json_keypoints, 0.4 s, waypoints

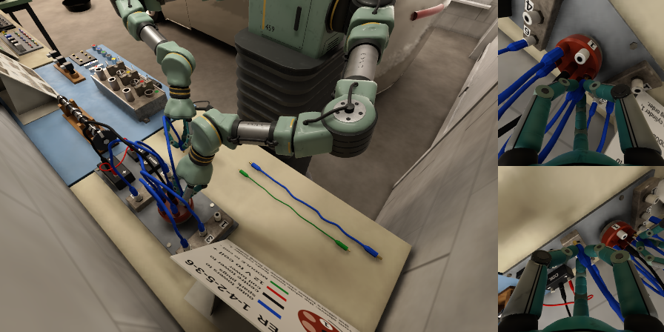R 498 -77 964, 39 24 -89, 76 47 46, 12, tips 0 -13 146, 13 7 145, -12 7 146. L 614 75 953, 42 -17 -89, -84 30 -45, 11, tips 0 13 145, 11 -6 146, -13 -8 145. Base. Camera 749 421 1535, -46 -38 -80, -66 75 2
{"right": {"points": [451.1, -105.2, 1070.4, 486.1, -84.0, 956.5, 510.1, -69.2, 971.0], "thumb": [0.0, -13.4, 146.0], "index": [12.6, 7.3, 145.2], "middle": [-11.8, 6.7, 146.2]}, "left": {"points": [564.0, 95.3, 1060.1, 601.2, 79.3, 946.1, 627.2, 70.0, 960.1], "thumb": [0.0, 12.8, 145.3], "index": [10.7, -6.5, 146.0], "middle": [-13.0, -7.6, 145.3]}, "base": [0.0, 0.0, 0.000]}

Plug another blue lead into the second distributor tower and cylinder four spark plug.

{"right": {"points": [451.2, -105.1, 1070.6, 490.6, -81.2, 959.4, 505.7, -71.9, 968.5], "thumb": [0.0, 2.7, 137.0], "index": [-7.3, -1.1, 133.2], "middle": [10.2, -4.5, 132.1]}, "left": {"points": [563.4, 95.7, 1054.7, 605.2, 78.1, 943.2, 622.1, 72.1, 952.2], "thumb": [0.0, -2.2, 136.3], "index": [-14.3, 3.4, 128.9], "middle": [11.0, 3.4, 129.3]}}
